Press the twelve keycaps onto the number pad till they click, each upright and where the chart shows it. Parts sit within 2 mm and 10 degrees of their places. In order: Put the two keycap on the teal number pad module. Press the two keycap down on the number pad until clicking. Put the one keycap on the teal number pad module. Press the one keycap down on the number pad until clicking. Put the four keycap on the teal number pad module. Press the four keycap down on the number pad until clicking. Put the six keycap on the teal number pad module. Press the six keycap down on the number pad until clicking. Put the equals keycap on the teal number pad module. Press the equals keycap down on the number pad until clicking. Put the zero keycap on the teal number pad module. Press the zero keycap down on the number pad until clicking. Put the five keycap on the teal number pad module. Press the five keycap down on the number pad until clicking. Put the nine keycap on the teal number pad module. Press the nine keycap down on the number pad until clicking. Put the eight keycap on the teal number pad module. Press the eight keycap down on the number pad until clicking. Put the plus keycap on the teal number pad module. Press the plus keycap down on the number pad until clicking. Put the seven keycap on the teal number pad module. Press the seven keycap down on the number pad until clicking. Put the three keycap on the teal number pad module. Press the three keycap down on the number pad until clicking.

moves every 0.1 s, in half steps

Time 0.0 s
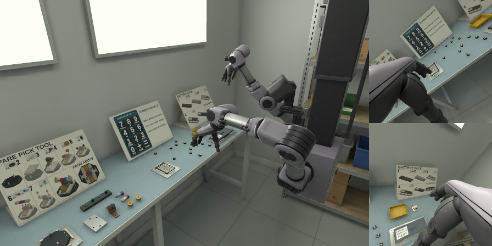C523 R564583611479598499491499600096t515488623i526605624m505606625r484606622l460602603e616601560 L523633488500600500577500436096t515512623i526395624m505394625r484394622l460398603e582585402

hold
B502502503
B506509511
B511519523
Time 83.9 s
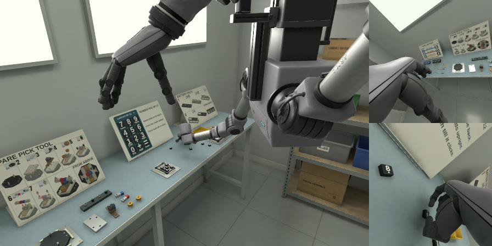C523 R495688605531589534449486585010t515529609i522564609m505543574r489540566l473538559e564626534 L478533357500600500600500497096t515512623i526395624m505394625r484394622l460398603e577485325

R502512504
hold
hold
hold
Rt500505499i500498500
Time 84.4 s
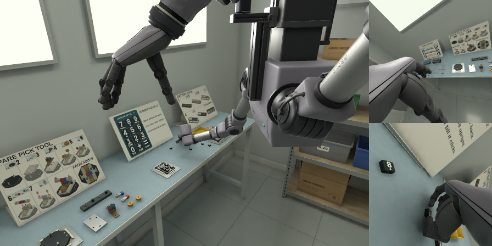C523 R495690605531589534449486585010t515529609i522564609m505543574r489540566l473538559e563626534 L478533357500600500600500497096t515512623i526395624m505394625r484394622l460398603e577485325

Rt500507499i499495500
Rt500506500
Ri499495500
Rt500498500i500499500
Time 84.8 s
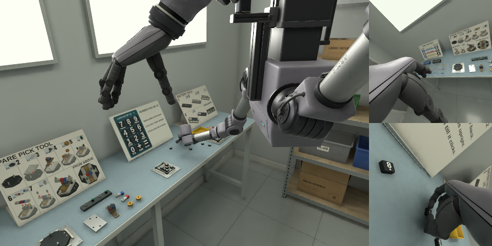C523 R495689605531589534449486585003t515534609i522560610m505543574r489540566l473538559e563626534 L478533357500600500600500497096t515512623i526395624m505394625r484394622l460398603e577485325

Rt501500498i500497498m500500499r500500499l500500499
Rt501502498m500500497r500500497l500500497
Rt501504498i500496498
R500496500t501505499m500500497r500500497l500500498
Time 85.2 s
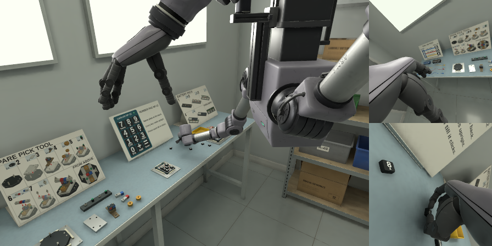C523 R495689605531589533449486585003t515533608i522559609m505544571r489540563l473538557e563626534 L478533357500600500600500497096t515512623i526395624m505394625r484394622l460398603e577485325

R500484500i500495498m500500497r500500497l500500498
R500474498498496500500i500496498m500500497l500500498
R497468490498486502500t500503499i500497499m500500497r500500497l500500498
R492468479494472505500m500500497r500501498l500501498
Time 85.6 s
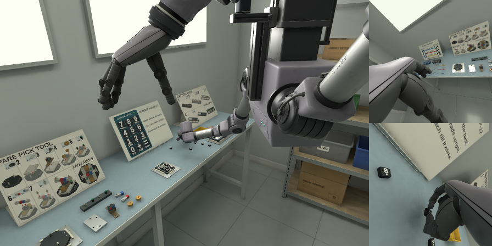C523 R494684604528590535443486581003t515533608i522559609m505544567r489540560l473538554e567625536 L478533357500600500600500497096t515512623i526395624m505394625r484394622l460398603e577485325

R488474463491456507500
R482478450487440509500t501504498r500501499
R477482440485426508500t501505498i500496498m500501499r500501499l500501499
R475482434483420506500i500495498m500501498r500501498
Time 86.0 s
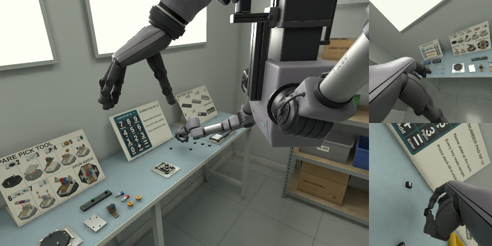C523 R489680593507594534413489549003t515533608i522559610m505544565r488542558l472539553e583620543 L478533357500600500600500497096t515512623i526395624m505394625r484394622l460398603e577485325

R473484433482418504500t501506497l500501498
R472486431484416502500t501507497i500494497m500500498r500501498
R472486431486416502500
R471488433488416499500i500493496
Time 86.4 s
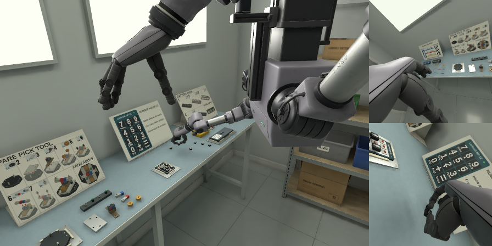C523 R483677578489597524401491492003t515534608i522559610m505544563r488543556l472540551e589610552 L478533357500600500600500497096t515512623i526395624m505394625r484394622l460398603e577485325

R471490435490418497500
R470492431492418497500
R472492431494418499500
R470492429496416500500
